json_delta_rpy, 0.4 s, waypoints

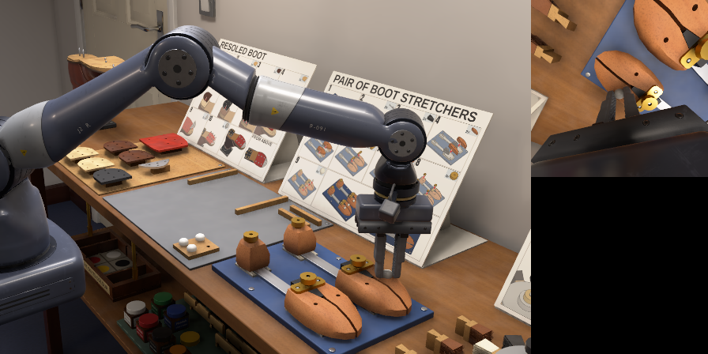R 507 -468 56, 0 0 -100, -78 62 0, 17. Base. Camera -248 -1079 577, 59 72 -36, 78 -63 2

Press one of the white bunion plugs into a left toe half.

{"arm": {"position": {"x": 0.1, "y": 0.0, "z": 1.0}, "rotation": {"roll": 0.1, "pitch": 0.1, "yaw": 0.0}, "grip": 0.29}, "base": {"forward": -0.5, "left": -0.7, "turn_left": 0.0}}
